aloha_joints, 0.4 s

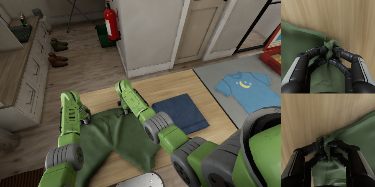R joints -18 18 33 32 149 100 -22, 563 -42 832, 0 0 -100, -99 -16 0, 3, tips 18 -12 141, 18 7 139, -18 10 140, -18 -8 139. L joints 4 9 37 42 147 105 -46, 557 231 833, 0 0 -100, 99 -16 0, 3, tips 19 13 142, 18 -6 139, -18 -10 140, -18 8 140. Torso joints 809. Base. Camera 106 -17 1647, 57 -15 -81, -25 -97 0
[0.071, 0.157, 0.638, 0.727, 2.565, 1.836, -0.809, 0.02, 0.019, 0.013, 0.142, 0.018, -0.006, 0.139, -0.018, -0.010, 0.140, -0.018, 0.008, 0.140, -0.312, 0.314, 0.575, 0.562, 2.609, 1.738, -0.382, 0.02, 0.018, -0.012, 0.141, 0.018, 0.007, 0.139, -0.018, 0.010, 0.140, -0.018, -0.008, 0.139, 0.809, 0.000, 0.000, 0.000]

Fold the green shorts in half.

[0.071, 0.167, 0.625, 0.719, 2.571, 1.824, -0.804, 0.08, 0.019, 0.014, 0.146, 0.018, -0.013, 0.145, -0.018, -0.013, 0.145, -0.018, 0.011, 0.145, -0.312, 0.331, 0.555, 0.552, 2.616, 1.722, -0.376, 0.08, 0.018, -0.015, 0.145, 0.018, 0.012, 0.145, -0.018, 0.013, 0.145, -0.018, -0.011, 0.144, 0.809, 0.000, 0.000, 0.000]
